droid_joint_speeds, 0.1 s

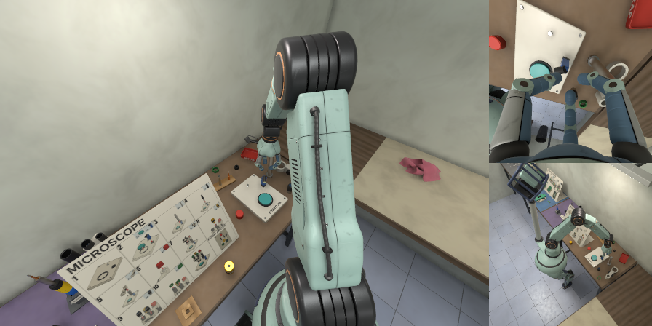R joints 40 27 106 7 41 52, 364 -312 948, 1 -1 -100, -12 -99 0, 28, tips 0 -24 147, 18 11 146, -19 11 146. Torso joints 290. Base. Camera 29 153 1543, 50 -49 -72, -70 -71 0

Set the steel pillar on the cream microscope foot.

[0.07, 0.02, -0.22, 0.00, 0.21, -0.73, 0.68, 0.000, 0.000, 0.000, 0.000, 0.000, 0.000, 0.000, 0.000, 0.000, 0.000, 0.000, 0.000, 0.00]
